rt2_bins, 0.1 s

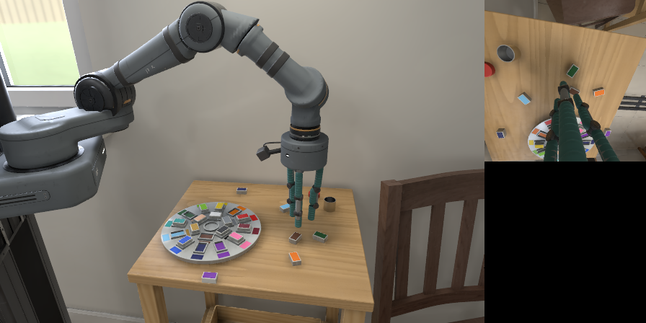R 597 -129 54, -1 0 -100, 39 -92 -1, 35. Base. Camera 307 -753 500, 22 89 -41, 97 -26 -4

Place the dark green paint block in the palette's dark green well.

0 135 121 125 128 128 140 184 128 128 128
